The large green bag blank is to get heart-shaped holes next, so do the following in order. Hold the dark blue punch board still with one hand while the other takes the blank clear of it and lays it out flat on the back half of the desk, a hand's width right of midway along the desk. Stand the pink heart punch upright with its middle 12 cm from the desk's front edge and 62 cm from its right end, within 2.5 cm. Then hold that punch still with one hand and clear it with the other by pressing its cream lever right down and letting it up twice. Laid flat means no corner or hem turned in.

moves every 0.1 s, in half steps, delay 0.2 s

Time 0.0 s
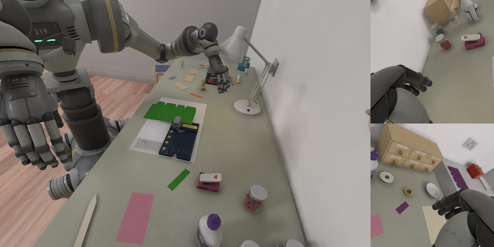C540 R444556305500600500549500413081t513490603i518589604m503590605r489590602l476588586e362515288 L533579411500600500451500587080t513510603i518411604m503411605r489410602l476412586e472572479

hold
R500504500 L500502500
Re496496506 L500504500e498494502
Re493488514 Le496488506
R500500500e489480521 Le496482506
Re489480523 Le494480506
Re491480523 Le494480506
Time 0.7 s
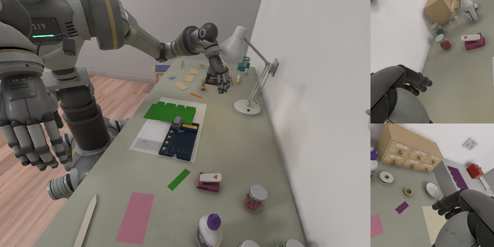C540 R444556305500600500549500413081t513490603i518589604m503590605r489590602l476588586e361513289 L533580411500600500451500587080t513510603i518411604m503411605r489410602l476412586e472571479

R500502500e491480521 L500500500e494480506
Re493482518 Le494482504
R500498500 L500498500
R500498500e498492506 Le498494502
hold
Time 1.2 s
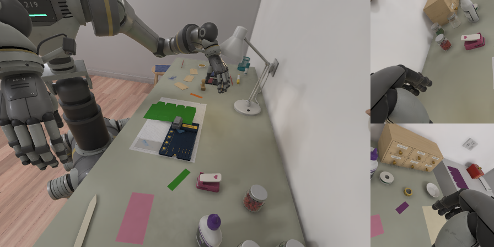C540 R444556305500600500549500413081t513490603i518589604m503590605r489590602l476588586e359508295 L533579411500600500451500587080t513510603i518411604m503411605r489410602l476412586e470565481

L500498500
R498500502
hold
hold
R507508512502496498500t500503501i500497501m500497500r500497500l500498501 L486508503500506500500t500497501i500503501m500503500r500504500l500502501
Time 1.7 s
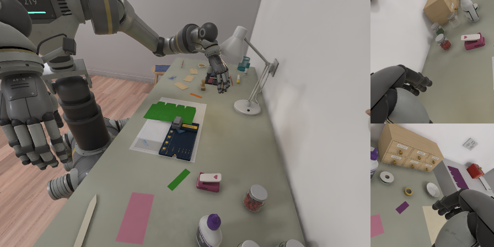C540 R444557305500600500549500413081t513490603i518589604m503590605r489590602l476588586e358507296 L533580411500600500451500587080t513510603i518411604m503411605r489410602l476412586e470564481

R518522525504490498500t500507501i500493501m500493500r500493500l500495503 L470522508500512500500t500495501i500502501m500501500
R528538538506482498500t500510501i500490501m500490500r500490500l500493504 L453536513498520502500t500485503i500508502m500504500l500502501
R535548550506478496500t500510500i500490500m500489500r500490500l500493503 L437546516498526502500t500499500i500502500m500502500
R540556562508474494500t500510500i500491500m500489500r500490500l501492503 L427554518500530502500
R544560565510472491500t500510500i500490500m500489500r500490500l501492502 L421558521500532502500
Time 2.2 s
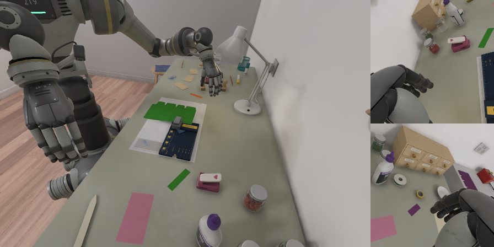C540 R449563312501600504557502418069t513498605i518580606m503581605r490581602l476582589e361510296 L525585413499600500461500592073t513501605i518418606m503414605r490414602l477414587e464566483

R546564565510470491500t500511500i500490500m500489500r500489500l500491501 L419560521498534502500
R548564567510470493500t500512500i500489500m500489500r500489500l500490501 L417560521498534502500
R548562567510470493500t500503500i500499500m500499500r500494500 L417560521498534504500
R546562567510470493500t501513498i500494499m500497499r500495500l500494500 L419560521498534504500
R546564567510472493500t500500499i500497500m500497500r500498500l500499500 L421560521500534502500
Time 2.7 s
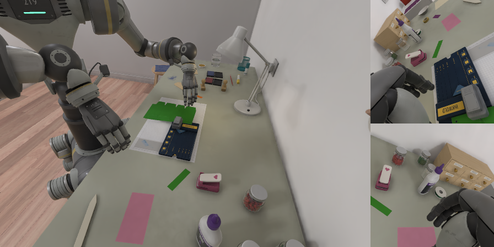C540 R461580331505599513577504437037t513514605i518564606m503564605r490565602l477568592e371522299 L502602418497600499492500600077t513506604i518419607m503414605r490414602l477415587e445568489

R546564565510472491500t500502500i500496500r500498500l500498500 L425560519500532502500
R546564565510470491500t500507499i500495499m500498500 L441560514498524502500
R548562567510470493500t500499501i500499500m500499500l500499500 L461558510500516502500
R548564567510470493500t500499500i500501500l500499500 L480548507
R546564565510472493500t500496501 L494534502500502500500
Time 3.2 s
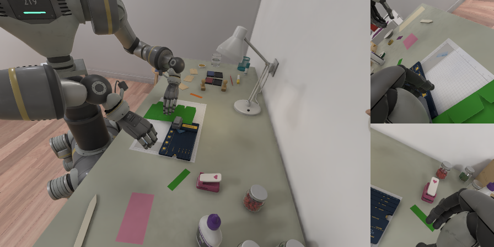C540 R473598350506597524592504462026t513521604i518559605m503561605r490561602l477563592e382536305 L483618422495600499519502598077t513507604i518419607m503414605r490414602l477415587e432566491

R542564560508474494500 L500518500
R537562554506478494500e529556546 L500506500
R527560542506486496500e511572547
R516556529504492498500e499570544
R509544515e492558537
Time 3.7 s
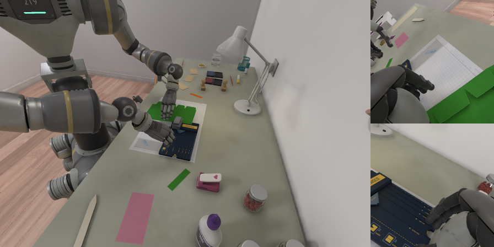C540 R484615367504594533599501485030t513518605i518561605m503561605r490561602l477563592e393548317 L481625423495600500522501598077t513507604i518419607m503414605r490414602l477415587e430567490

R503534510e490544529
R500518504e493524516
hold
R500500500
hold
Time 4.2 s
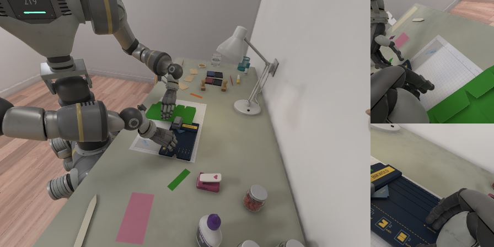C540 R486624371504594534599500488030t513518605i518561605m503561605r490561602l477563592e392562326 L481625423495600500522501598077t513507604i518419607m503414605r490414602l477415587e430567490

R500502500 L500502500
R500508500 L502514500e501510490
R500514500e495516510 L504528502500502500500e499514488
R500518498e491522515 L504530502
R500520498e493520512 L504526502
R500518500e495518512 L502522500
R500516500e495516512 L500518498
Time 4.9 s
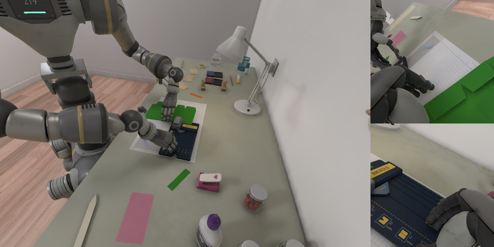C540 R486627370504594534599500487030t513518605i518561605m503561605r490561602l477563592e391565328 L482630423495600500522501597077t513507604i518419607m503414605r490414602l477415587e430570489

R498512498
L500506502i500495498
hold
Rr499502501 Li500494498
hold
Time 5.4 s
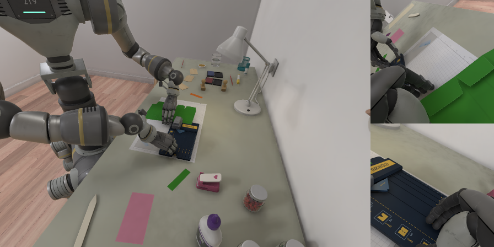C540 R486629370505594534599499488030t513518605i518561605m503561605r490560601l477563592e390568330 L482632423495600500522502597078t513507604i517418606m504414605r490414602l477415587e431571488

L500504500i500496499
Rr498503502 L500502500i500498499
hold
hold
Lt500499500
hold
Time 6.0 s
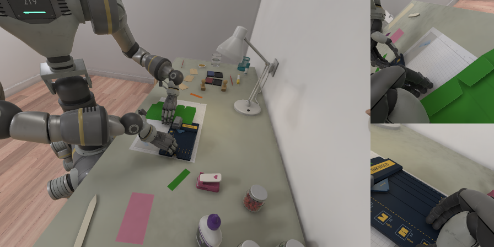C540 R486629371505594533599499488031t513518605i518561605m503561605r490560602l477563592e390568330 L482632423495600500522501597080t513507604i517415605m503414605r490414602l477415587e431571488

Rr499504502 Lt500496501i500503500m500502500r500502500l500499499
L500502502t500493501i500506500m500506500r500505500l500501501
Rr498505502 Li500506500m500509500r500508500l500504502
L502502504502500500500i500505500m500506500r500505500l500507503
L502500506t500494500i500505500m500506500r500505500l500507503
Rr498506502 L502500506t500494500m500506500r500504500l500505503
L502502506t500495500m500506500
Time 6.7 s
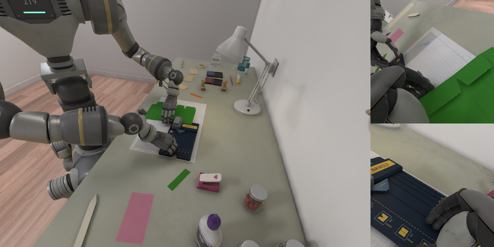C540 R486629371505594533599499488031t513518605i518561605m503561605r490560602l477563592e390568330 L482632423495600500522501597071t513504604i517422605m503419605r490421602l477418589e431571488

L502500506t500496500i500503500m500502500r500504500l500504501
L502500506t500490500i500506500m500503500r500506500l500505501
Rr499507502 L502500504t501484500i500510500m500504500r500506500l500504500
L502500502t501486500i500509500m500505500r500505500l500503499
Lt500492500i500507500m500506500r500506500l499503499
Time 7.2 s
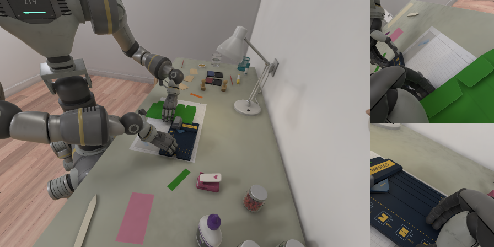C540 R486629371505594533599499488031t513518605i518561605m503561605r489560602l477563592e390568330 L482632425495600501522501597057t513496604i517427605m503425605r490427602l477428593e430570488

Li500505500m500506500r500507500l499505498
Rr498508502 Li500504500m500505500r500507500l499505499
Lt500499500i500504500r500505500l500505500
Lm500503500r500504500l500504500
Lr500503500
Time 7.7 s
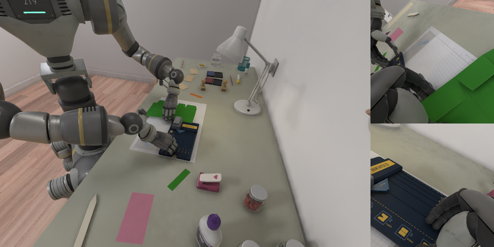C540 R486629371505594533599499488031t513518605i518561605m503561605r490560602l477563592e390568330 L482632425495600501522501597037t513484605i517436605m504433605r490437602l477436592e430570489

Rr498508502 L502502500i500502500r500503500l500503500
Rr498509502 Lm500501501r500503500
Ll500502500
Lm500501500r500502500l500502500
Lt499499500m500502500r500502500
Rr498509502 Li500501500l500502500
hold
L502500502502500500500t500495499i500503499m500503499
L502494504504500498500t500489498i500506499m500504499r500501500
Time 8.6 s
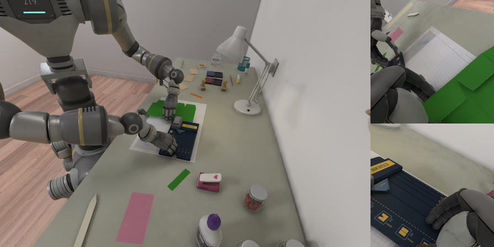C540 R486629371505594533599499488031t513518605i518561605m503561605r490561602l477563592e390568330 L483632425495600501522501597033t513484605i517440605m504437606r490443603l476442592e431570489

Rr498510502 L502486504506500498500t501484497i500508499m500505499r500502500l501501500
L502482504508500496500t501487497i500507499l501502500
L502484502510500495500t501488497i500507499m500504500r500503500l500503500
L500484500510500495500t500490498i500507499m500504500r500504499l500504500
L500484498512500495500t500493498
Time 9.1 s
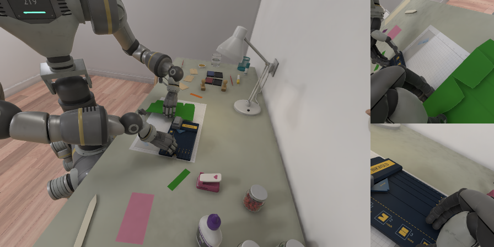C540 R486629371505594533599499488031t513518605i518561605m503561605r490561602l477563592e390568330 L483629427498600506522495597016t513473603i517446604m504442604r490445603l477443592e431568490

L500486498514500495500t501494499i500506499m500503500r500504500l500503500
L500488496516500495500t501495499i500505499m500503500r500504500l500503500
L500486494520500493500t501495499i500505499m500503500l500503500
L500486494523502491500t501494498i500505499m500503499r500504500l500503500
L500488494523502491500t501494498i500505499m500503499l500503500
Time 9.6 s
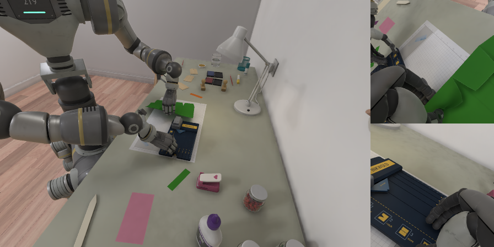C540 R486629371505594533599499488031t513518605i518561605m503561605r490561602l477563592e390568330 L483625427503598519522481596004t513467602i517452604m504448604r489450602l477449592e433566491

L500488494524500493500t501493498r500503500
L500486498524500495500i500505499m500502500
Rr498510502 L500484500522500495500m500502500r500503499l500501500
L502484502522500495500t500493497i499506498l500502500
L502488502518500495500t500492497m500502500r500503499
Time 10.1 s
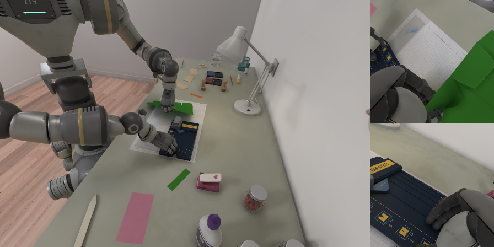C540 R486629371505594533599499488031t513518605i518561605m503561605r490561602l477563592e390568330 L483621426510591541520458588001t514465602i518453605m504451604r489453603l477452592e440566491

L502494500512500497500i499507498r500502500
L500498500506500500500l500501500
Lm500502500r500502500l500501500
Lt501491497i500507497l500502500
hold
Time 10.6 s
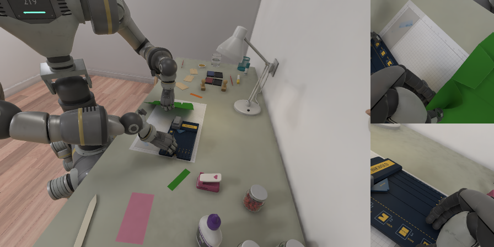C540 R486629371505594533599499488031t513518605i518561605m503561605r490561602l477563592e390568330 L483618427512585551519447583000t513466602i517454605m504453604r489456602l476455592e445567490

Li500508497
hold
Lm500502499r500502500
Lt501490496
Rr498509502 L504496496502502500500
L513486487504504500500
L523476475506506498500
L532466462510508497500e564514466
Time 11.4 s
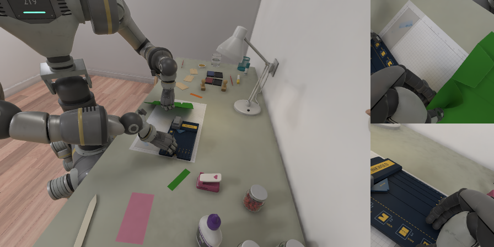C540 R486629371505594533599499488031t513518605i518561605m503561605r489562602l477563592e390568330 L483617427513584552520446582000t514466603i518453605m504454604r489457603l476456592e446567490

Rr498508502 L537460452510512497500e588506457
L541464443510518497500e614480457
L540472437508524498500e626456456
L538482432506530498500e613456447
L536492430504534498500
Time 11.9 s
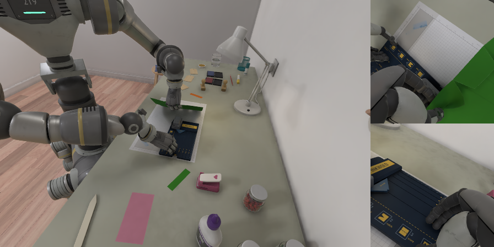C540 R486629371505594533599499488031t513518605i518561605m503561605r489562602l477563592e390568330 L493607415522579557528439574000t514466603i518454605m504454604r489458603l476456592e467567481

R498512498 L538496430502536500500
L544502431500536500500
L552506433500536500500
Rr498507502 L562510436500536500500e530508436
L572516440500534500500
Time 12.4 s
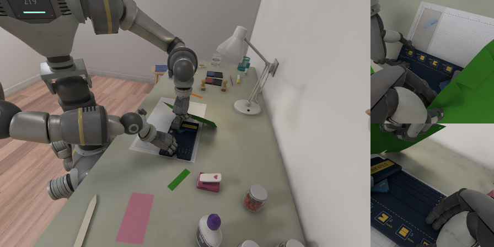C540 R486629371505594533599499488031t513518605i518561605m503561605r489562602l477563592e390568330 L505606396541577549549437559000t514466603i518454605m504454604r489458603l476456592e491560465

L581522445498532500500
L587524453498530500500
Rr498507501 L590526457498530502500
L590526459498528502500
L588526459498528502500
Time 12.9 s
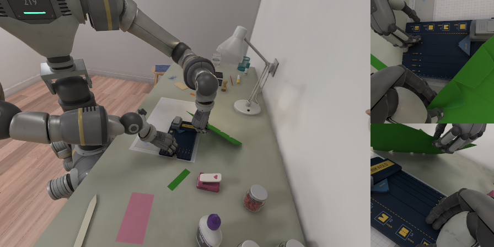C540 R486629371505594533599499488031t513518605i518561605m503561605r489562603l477563592e390568330 L527611381553578534566437542000t514465603i518454605m504454604r489458603l476456592e498561448

L582528461498528500500
L562532468498526500500
Rr499506502 L527540480500524500500
L499544490500522500500
L488540497500514500500
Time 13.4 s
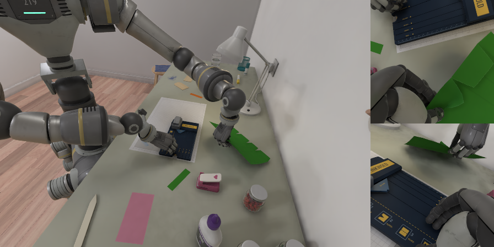C540 R486629371505594533599499488031t513518605i518561605m503561605r489562602l477563592e390568330 L548619371558579519575439525000t514465603i518454605m504454604r489458603l476456592e501562432

L488534499500508500500
Rr498505502 L490530499
L494522498
L498512498
hold
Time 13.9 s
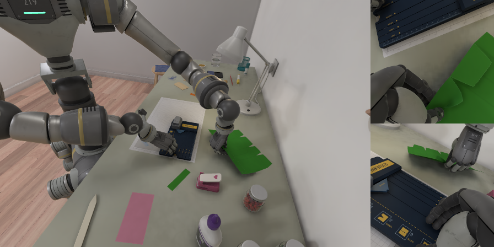C540 R486629370505594533599499488031t513518605i518561605m503561605r490562602l477563592e390568330 L545628370560579513577439517000t514465603i518453605m504454604r489458603l476456592e499565430

Rr499505501
hold
Lt500492498i499506498m500500499r500498500l500499500
Rr498504501 L500500500t499507502i500493501m500489502r499486502l498488502
Lt498527503i500480502m500475502r498470501l498471501
Lt499536501i500470500m500473501r499469500l499471499
L498500498t500529500m500481500r501480498l502477496
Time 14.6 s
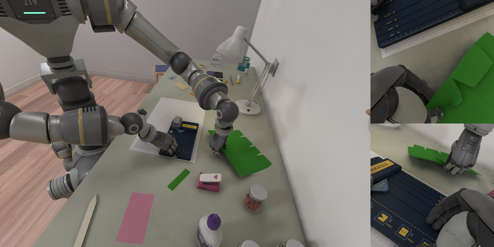C540 R486629370505594533599499488031t513518605i518561605m503561605r489562602l477563592e390568330 L545629370560579513577439517007t513468604i518450606m503447605r488449604l475449593e499566429

Rr499503501 L494500498i500481498m500487500l502489496
L490502499i500483498m500486499r502491498l502494497
L490502499i500483497m500486498r502491498
Rr499502502 L492500498i500483497m500487499r501496499
L492500498i500485497m500489499
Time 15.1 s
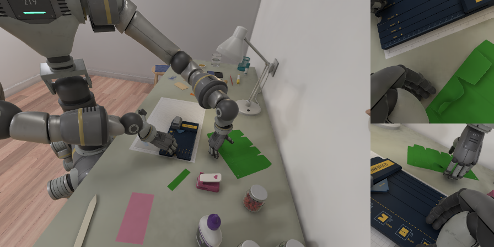C540 R486629371505594533599499488031t513518605i518561605m503561605r489562602l477563592e390568330 L544627369560579513577439517064t513502605i517426606m503423605r489421602l477422591e499565430

L490494499i500488497
L490478499
L490456495m500499500
L485434491498494502500i500506502m500506501
R496506498 L483434485494488504500i500509503m500507501
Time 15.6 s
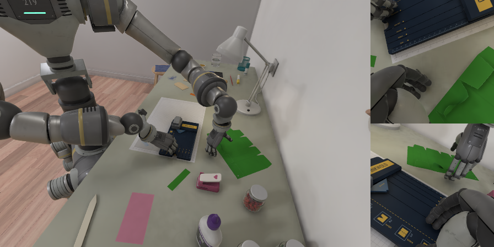C540 R486629370505594533599499488031t513518605i518561605m503561605r489561602l477563592e390568330 L542623369560579513577439517079t513502605i517410603m503411604r490418602l477421590e499565432

R494492492e490502499 L484458475490478509500i500508502m500506501
R491474483e483496487 L484484467487470513500
R484458471502502500500r500499499 L484494463487468515500i500502500
R473456458502506500500r501498499 L484498467487470515500
R454470443502510500500r501498499 L486498467487470515500
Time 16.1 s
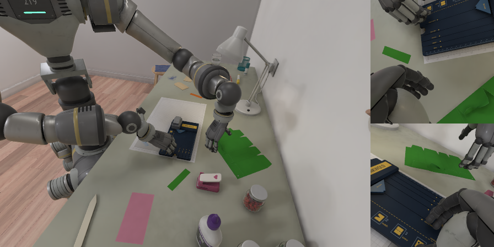C540 R485625368504594534599500487031t513518605i518561605m503561605r488564604l477563592e388568329 L537611362551585516577447536071t513502605i517419605m504419605r490418602l477421590e501563431

R440482433502512500500 L486498467487468515500e485520479
R433490426504516498500 L484498465487468513500
R431492424504516498500 L484500467487468513500
R431492426504516500500 L486498469485470513500
R431492426502516500500 L486500469485470513500
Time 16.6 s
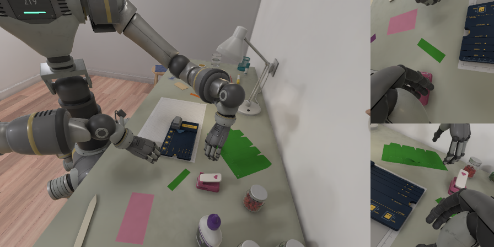C540 R471618350510593535597499476031t513518605i518561605m503561605r489562602l477563592e372565317 L533611353534592518567463564070t513502605i517420605m504419605r490418602l477421590e497567425

R431494426502516500500 L486500467487468515500
R431492424504514500500 L486498467487468515500
R431492424504514500500 L486498467487470513500
R431492424502516500500 L484498469487470513500
R431492426502516498500 L484500469487468513500
